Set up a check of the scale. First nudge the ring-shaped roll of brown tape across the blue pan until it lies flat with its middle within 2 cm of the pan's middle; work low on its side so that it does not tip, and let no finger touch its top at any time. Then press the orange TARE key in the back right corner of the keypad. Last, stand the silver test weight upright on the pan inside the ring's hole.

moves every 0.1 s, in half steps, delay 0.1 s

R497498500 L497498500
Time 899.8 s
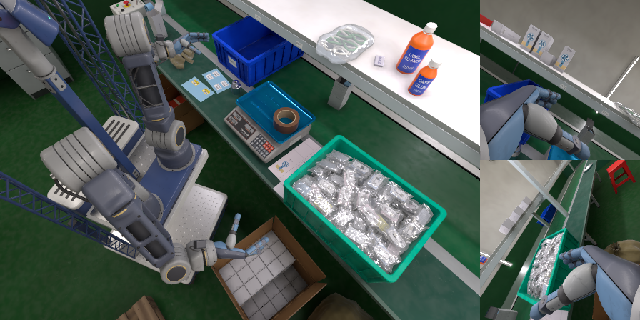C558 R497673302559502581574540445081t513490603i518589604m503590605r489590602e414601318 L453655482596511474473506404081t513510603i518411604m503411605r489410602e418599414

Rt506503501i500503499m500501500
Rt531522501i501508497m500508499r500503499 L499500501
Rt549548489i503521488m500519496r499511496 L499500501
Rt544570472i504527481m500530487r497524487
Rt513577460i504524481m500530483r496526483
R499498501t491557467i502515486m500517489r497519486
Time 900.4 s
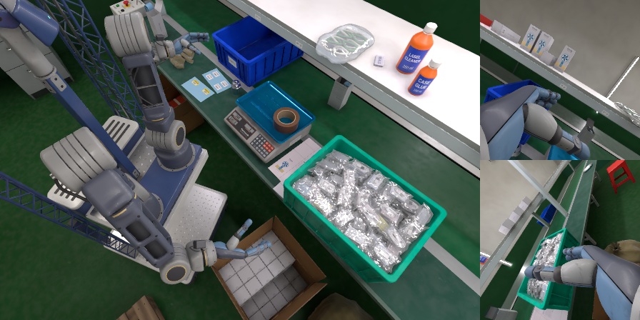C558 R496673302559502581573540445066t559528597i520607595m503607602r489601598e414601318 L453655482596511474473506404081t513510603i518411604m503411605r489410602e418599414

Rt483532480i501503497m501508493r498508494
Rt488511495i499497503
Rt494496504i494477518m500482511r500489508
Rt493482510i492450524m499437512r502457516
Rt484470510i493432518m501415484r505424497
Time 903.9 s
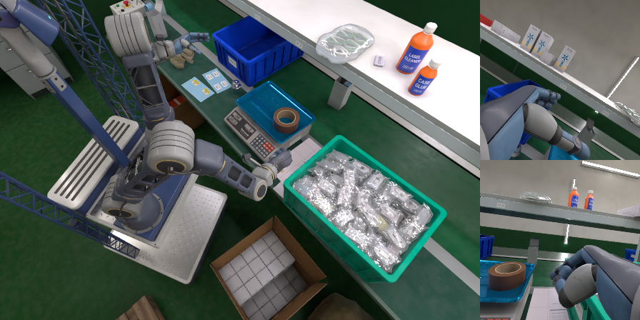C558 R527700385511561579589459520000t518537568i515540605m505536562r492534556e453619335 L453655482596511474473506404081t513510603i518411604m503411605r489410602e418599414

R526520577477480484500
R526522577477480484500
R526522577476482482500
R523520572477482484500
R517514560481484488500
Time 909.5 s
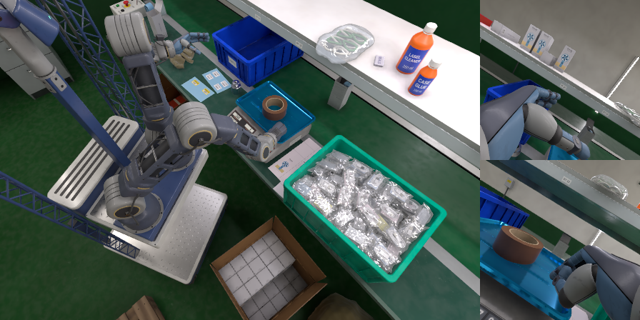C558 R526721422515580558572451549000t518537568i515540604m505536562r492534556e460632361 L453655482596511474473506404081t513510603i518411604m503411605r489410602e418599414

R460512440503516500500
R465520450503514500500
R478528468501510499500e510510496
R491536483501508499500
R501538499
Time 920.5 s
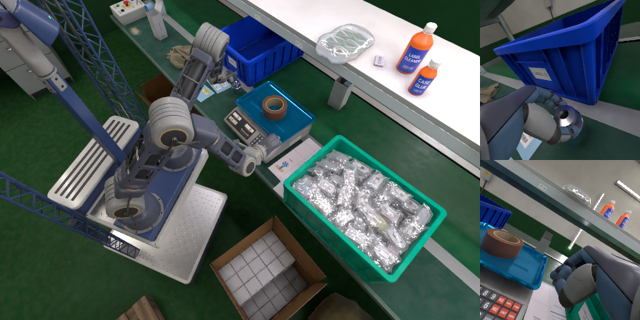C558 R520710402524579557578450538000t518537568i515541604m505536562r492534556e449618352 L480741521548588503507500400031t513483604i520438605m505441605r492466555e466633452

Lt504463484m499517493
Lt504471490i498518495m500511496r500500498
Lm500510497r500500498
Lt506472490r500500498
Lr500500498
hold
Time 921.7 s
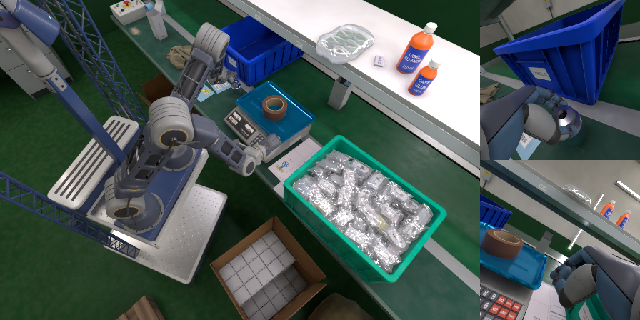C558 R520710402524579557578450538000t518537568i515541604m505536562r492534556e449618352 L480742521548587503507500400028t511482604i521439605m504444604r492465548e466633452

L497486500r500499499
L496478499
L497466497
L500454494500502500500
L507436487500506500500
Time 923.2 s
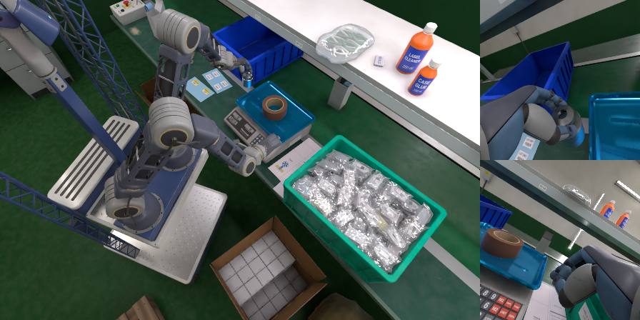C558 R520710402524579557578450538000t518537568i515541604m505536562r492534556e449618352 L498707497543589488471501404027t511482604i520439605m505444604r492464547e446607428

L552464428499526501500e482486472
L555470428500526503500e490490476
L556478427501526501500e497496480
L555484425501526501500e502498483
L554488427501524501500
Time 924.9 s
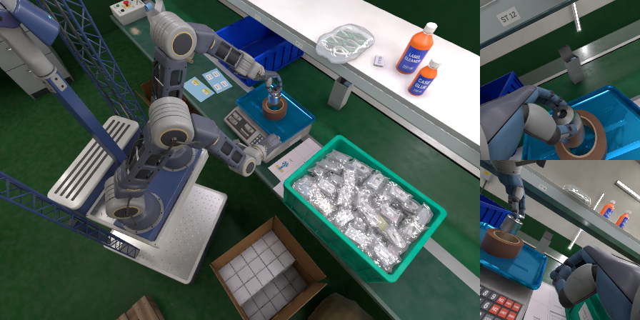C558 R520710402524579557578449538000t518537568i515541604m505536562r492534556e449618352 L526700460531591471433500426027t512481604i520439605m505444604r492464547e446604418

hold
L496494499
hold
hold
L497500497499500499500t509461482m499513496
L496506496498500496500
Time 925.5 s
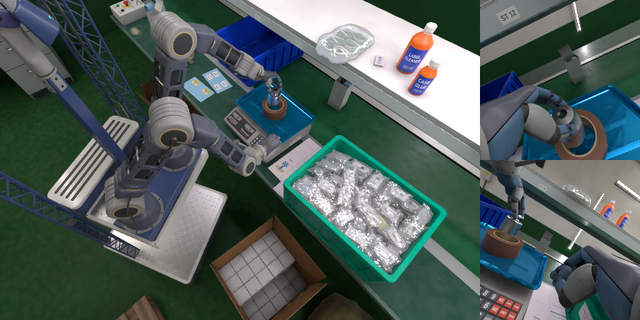C558 R520710402524579557578450538000t518537568i515541604m505536562r492534556e449618352 L526700460531591471433500426027t512481604i520439605m505444604r492464547e446604418

L496520496497500494500
L497530494496500493500
L497538494
L497538497
L496536502
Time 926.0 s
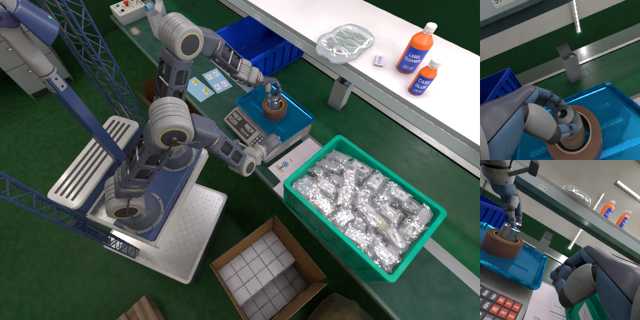C558 R520710402524579557578450538000t518537568i515541604m505536562r492534556e449618352 L526708459535588469433501426027t514482604i519439605m504445604r492464547e451606420

L497532500t505461481m501511496
L497522500
L497512500e510510510
L496506502e504506510
L496500499499500499500e503504506
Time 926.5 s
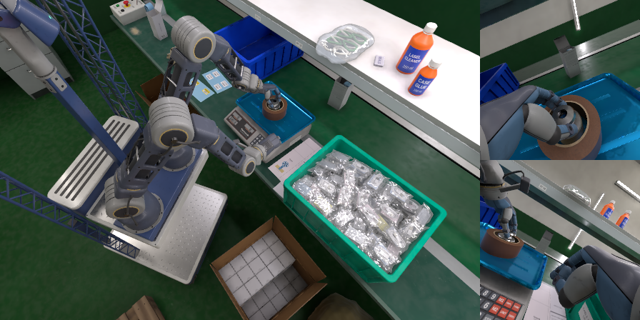C558 R520710402524579557578450538000t518537568i515541604m505536562r492534556e449618352 L526717459535588469433501426027t513482604i519439605m505444604r492464547e458610423

L497500497e504504501
Le501504501
hold
hold
L497494500500500500500
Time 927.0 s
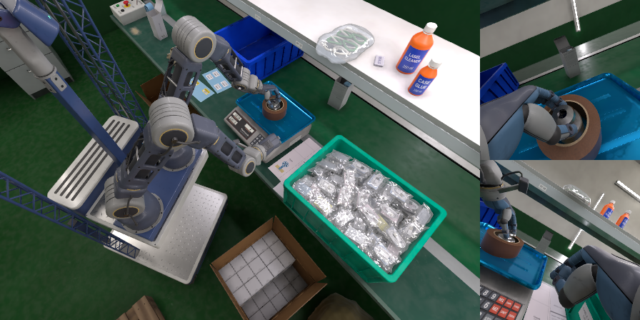C558 R520710402524579557578449538000t518537568i515541604m505536562r492534556e449618352 L526717459536588468433501426027t513482604i519439605m505444604r492464547e458611423

hold
hold
hold
L497492500
hold
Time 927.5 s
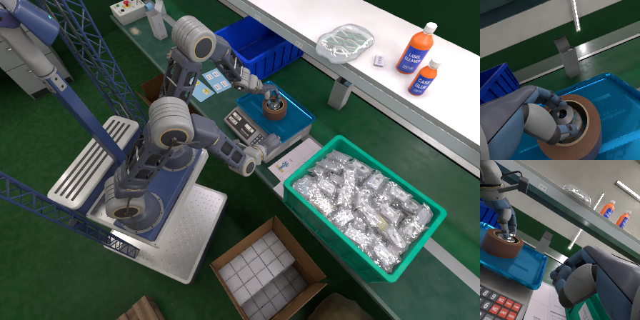C558 R520710402524579557578449538000t518537568i515541604m505536562r492534556e449618352 L526717459536588469433501426027t513481604i519439605m505444604r492464547e458611423

hold
hold
hold
L499498499t504477493i499514497m500507499
Lt500498500i500501500m500501500
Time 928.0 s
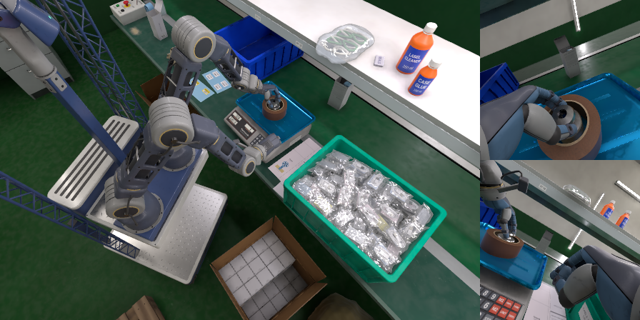C558 R520710402524579557578450538000t518537568i515541604m505536562r492534556e449618352 L526717459536588468433501426027t512481604i519439605m505444604r492464547e458610423

L497498500t500502500i500498500m500498500
Lt500503500i499496500m500496500
Lt501509500i499491500m500490501r500501502
Lt501510499i500489499m501487501r500501504
Lt500506500i500492500m501485502r500502505
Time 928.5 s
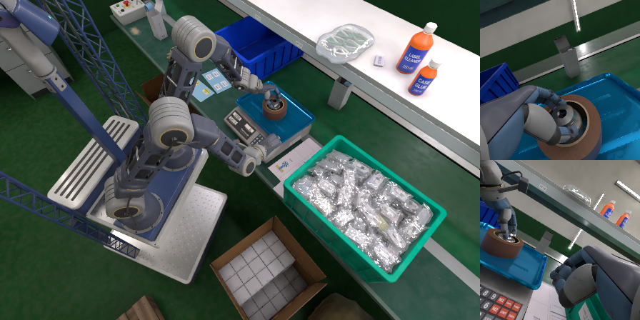C558 R520710402524579557578449538000t518537568i515541604m505536562r492534556e449618352 L526717459536588468433501426035t512486604i519434606m505441604r492464547e458611423

Lt500501500i501500500m501487501r500502505
Lm500491500r500501505
L499498499i500504500m500499500
L499492499t500499500i500502500m500505500
L499482499
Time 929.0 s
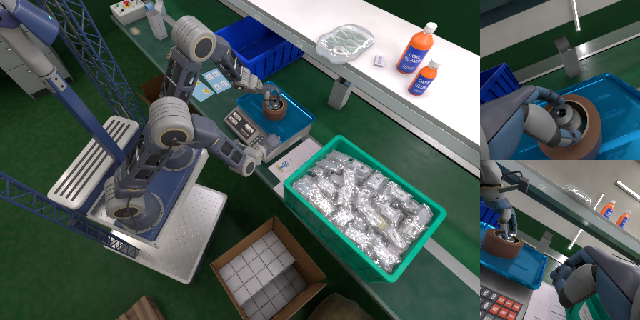C558 R520710402524579557578450538000t518537568i515541604m505536562r492534556e449618352 L526717459536588468433501426051t513491604i520430605m506424605r492467554e458611423

L496472502m500505500
L494464503
L489454509t500507500i500493500m500494500
L478440517497498500500
L471430522
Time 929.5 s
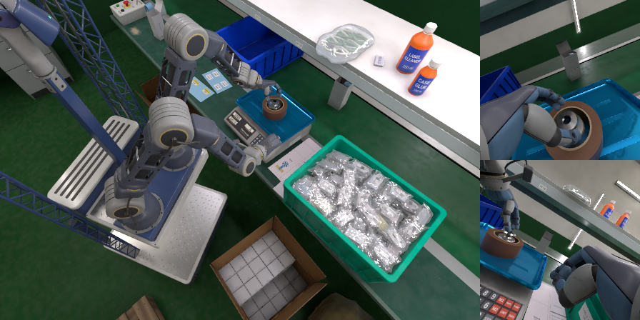C558 R520710402524579557578449538000t518537568i515541604m505536562r492534556e449618352 L525709460536588469433501426049t512491604i520430606m506430605r492466555e452607421

L468428525499498499500
L472436523499500499500
L479454516499500499500
L489474509
L494488503
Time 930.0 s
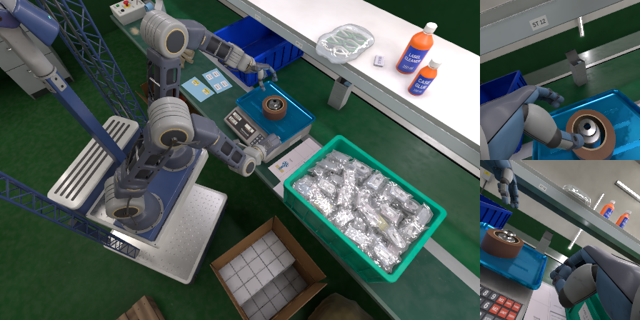C558 R520710402524579557578449538000t518537568i515541604m505536562r492534556e449618352 L519693465537587467434500425061t512498604i520424605m506424605r492466555e440602417

hold
hold
hold
hold
hold
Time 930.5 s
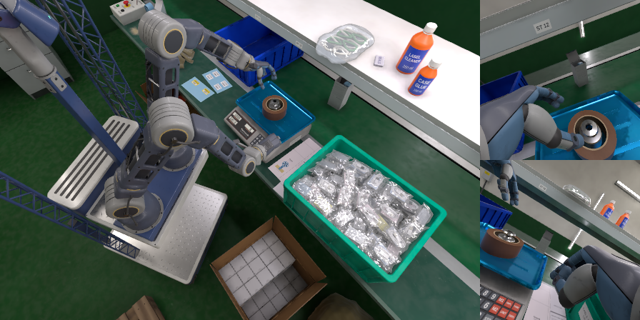C558 R520710402524579557578449538000t518537568i515541604m505536562r492534556e449618352 L518692466537587467434500425061t512498604i520424605m506424605r492466555e439602417

hold
L497498500
hold
hold
hold
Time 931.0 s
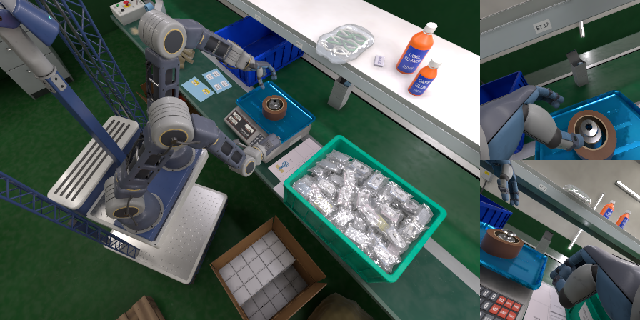C558 R520710402524579557578449538000t518537568i515541604m505536562r492534556e449618352 L518692466537587467434500425061t512498604i520424605m506424605r492466555e439602417

done
